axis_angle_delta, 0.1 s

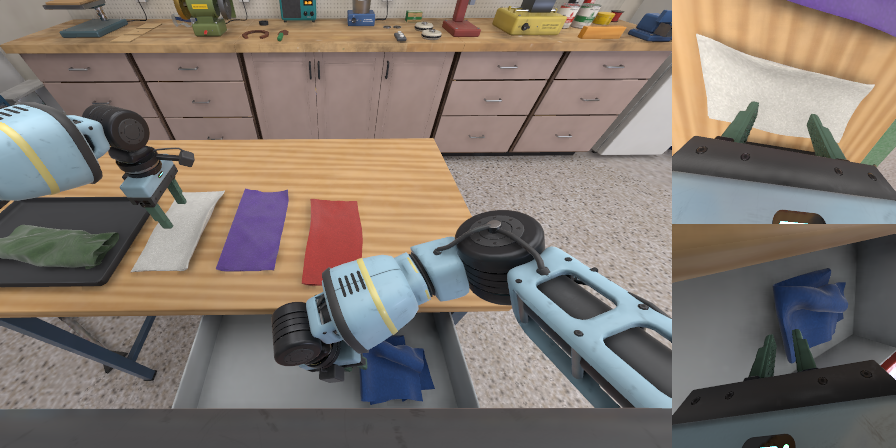R 305 -39 767, 0 -48 -88, 0 -88 48, 24. L 595 381 919, 0 0 -100, -100 1 0, 69. Base. Head 0 49. Camera 170 0 1355, 66 0 -75, 0 -100 0

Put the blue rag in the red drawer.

right position: 0.0 1.5 0.5; rotation: 1.00 0.00 0.00 6.9
left position: 0.0 0.0 0.0
base: 0.0 0.0 0.0
